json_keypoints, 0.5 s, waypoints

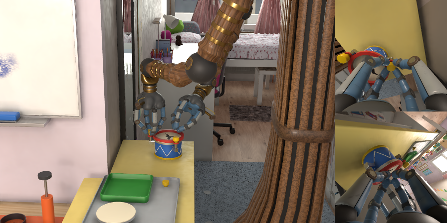R 384 -120 120, 42 72 -56, 29 48 83, 11, tips 0 -15 179, 16 0 178, 0 15 179, -16 0 178. L 503 -84 113, 0 0 -100, 89 45 0, 20, tips 0 20 178, 20 1 178, 0 -20 178, -20 -1 178. Camera 209 1738 829, 11 -94 -32, -99 -12 0
{"right": {"points": [333.8, -206.1, 187.2, 379.3, -127.7, 107.0, 388.2, -112.6, 132.8], "thumb": [0.0, -15.3, 178.7], "index": [15.8, -0.5, 178.3], "middle": [0.2, 15.5, 178.8], "ring": [-15.6, -0.3, 178.5]}, "left": {"points": [504.0, -84.4, 233.2, 521.3, -75.1, 113.2, 485.6, -93.3, 113.3], "thumb": [0.0, 19.6, 178.0], "index": [19.6, 0.6, 177.7], "middle": [0.3, -20.1, 177.5], "ring": [-20.0, -0.9, 177.9]}}

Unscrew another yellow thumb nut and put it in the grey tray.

{"right": {"points": [333.7, -205.8, 186.1, 378.4, -128.8, 103.6, 388.9, -111.1, 133.9], "thumb": [0.0, -20.5, 181.3], "index": [16.1, -0.5, 178.5], "middle": [0.2, 15.8, 178.4], "ring": [-15.9, -0.3, 178.7]}, "left": {"points": [504.5, -84.5, 234.3, 504.7, -71.8, 114.3, 503.3, -96.8, 114.3], "thumb": [0.0, 5.0, 169.3], "index": [-3.6, -0.5, 163.5], "middle": [0.0, 2.0, 164.0], "ring": [3.0, 0.4, 163.7]}}
